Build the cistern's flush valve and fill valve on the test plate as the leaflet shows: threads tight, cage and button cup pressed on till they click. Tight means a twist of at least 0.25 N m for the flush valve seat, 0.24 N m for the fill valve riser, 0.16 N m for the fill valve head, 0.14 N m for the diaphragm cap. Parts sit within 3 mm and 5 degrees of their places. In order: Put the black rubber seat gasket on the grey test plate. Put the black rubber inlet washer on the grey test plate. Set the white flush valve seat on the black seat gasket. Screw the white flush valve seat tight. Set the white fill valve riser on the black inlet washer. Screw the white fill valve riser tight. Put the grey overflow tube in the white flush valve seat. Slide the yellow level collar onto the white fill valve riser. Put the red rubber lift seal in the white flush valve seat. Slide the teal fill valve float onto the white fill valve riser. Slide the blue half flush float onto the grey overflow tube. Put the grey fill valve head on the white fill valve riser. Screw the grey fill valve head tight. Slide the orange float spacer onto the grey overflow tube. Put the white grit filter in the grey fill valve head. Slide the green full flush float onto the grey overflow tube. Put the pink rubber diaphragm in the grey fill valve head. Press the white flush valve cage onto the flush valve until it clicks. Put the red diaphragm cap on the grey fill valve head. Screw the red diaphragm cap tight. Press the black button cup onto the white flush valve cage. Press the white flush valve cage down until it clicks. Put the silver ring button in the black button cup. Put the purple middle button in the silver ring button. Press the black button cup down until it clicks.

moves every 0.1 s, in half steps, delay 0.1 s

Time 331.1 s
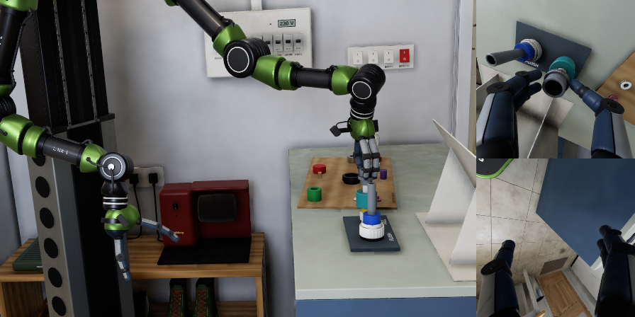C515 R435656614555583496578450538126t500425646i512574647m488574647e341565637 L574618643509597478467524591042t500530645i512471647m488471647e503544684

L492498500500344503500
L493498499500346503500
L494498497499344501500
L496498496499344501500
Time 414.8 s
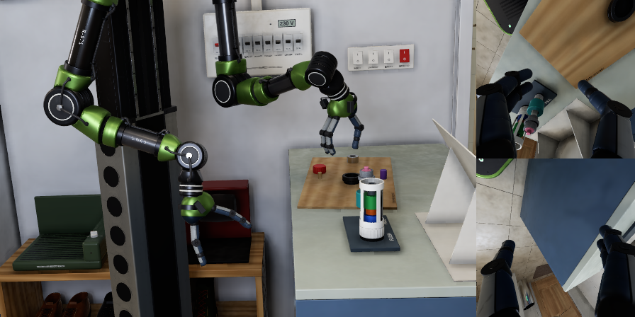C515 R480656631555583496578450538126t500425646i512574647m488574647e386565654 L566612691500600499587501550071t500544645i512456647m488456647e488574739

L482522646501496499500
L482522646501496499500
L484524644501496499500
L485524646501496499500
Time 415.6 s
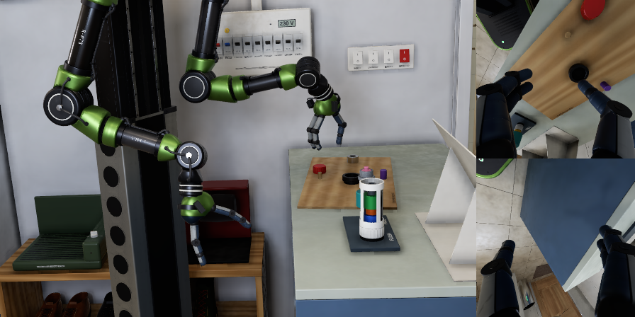C515 R480656631555583496578450538126t500425646i512574647m488574647e386565654 L562620736500600499585501553071t500544645i512456647m488456647e462570742

L489538641
L489544639
L492556624503498497500
L495564605
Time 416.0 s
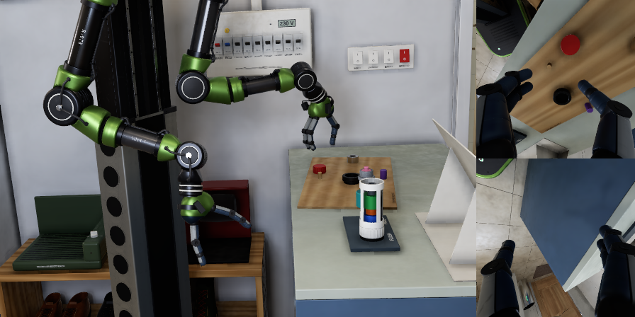C515 R480656631555583496578450538126t500425646i512574647m488574647e386565654 L560627760500600499584500554071t500544645i512456647m488456647e461569731

L496566572503498500500
L497558540503498500500
L499540518
hold
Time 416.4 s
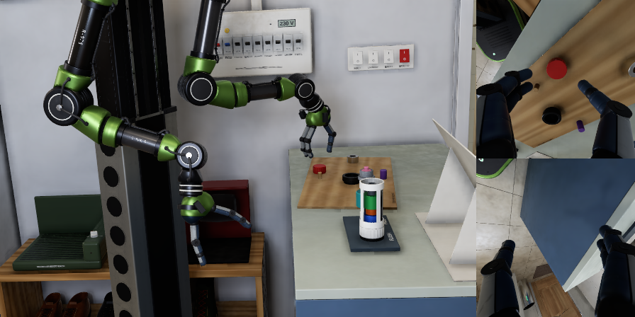C515 R480656632555583496578450538126t500425646i512574647m488574647e386565654 L559636767500600500584500555071t500544645i512456647m488456647e464570728

hold
hold
L500502500
hold
Lt500496500i500504500m500504500
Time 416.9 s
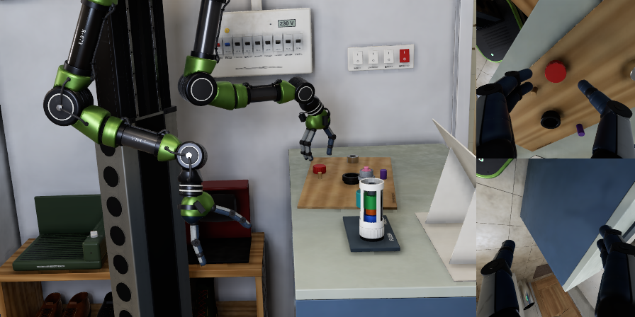C515 R480656631555583496578450538126t500425646i512574647m488574647e386565654 L559637767500600500584500555071t500544645i512456647m488456647e464570728

L500508500t500495500i500505500m500505500
L500518500t500495500i500505500m500505500
L503534500t500495500i500505500m500505500
L503548500499500501500i500503500m500503500
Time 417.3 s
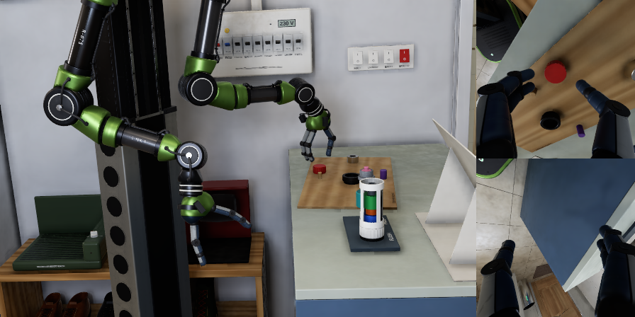C515 R480656631555583496578450538126t500425646i512574647m488574647e386565654 L560639767500600500584500555061t500539645i512461647m488461647e465570728

L503556500t500485498i500511499m500511499
L500554500t500495500i500504500m500504500
L500538500t500502500i500500501m500501500
Lt500507501i500496501m500497501
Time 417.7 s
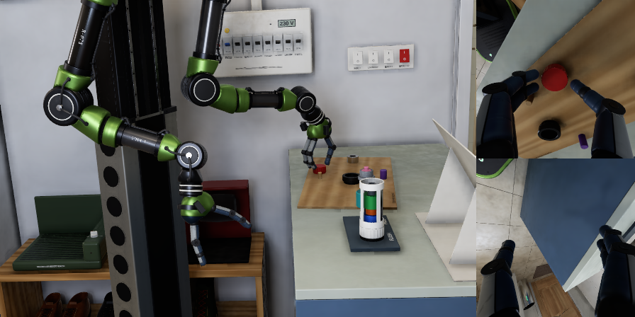C515 R480656631555583496578450538126t500425646i512574647m488574647e386565654 L560647767499600500584501555045t500531645i512468646m488468646e467571729

Li500497500m500497500
hold
hold
hold
hold
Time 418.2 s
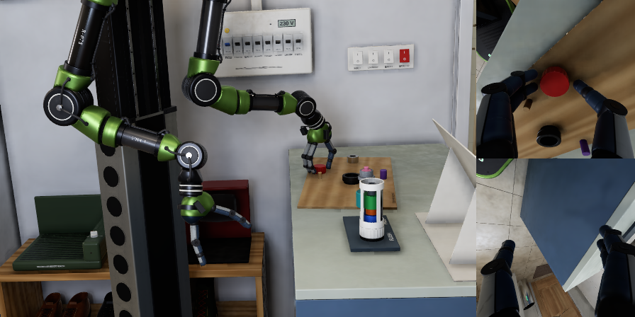C515 R480656631555583496578450538126t500425646i512574647m488574647e386565654 L560648767500600500584500555055t500537646i512464647m488464646e467571729

L499500501
Lt500495500i500505500m500505500
hold
Lt500495500i500505500m500505500
Lt500495500i500505500m500505500
Lt500495500i500505500m500505500
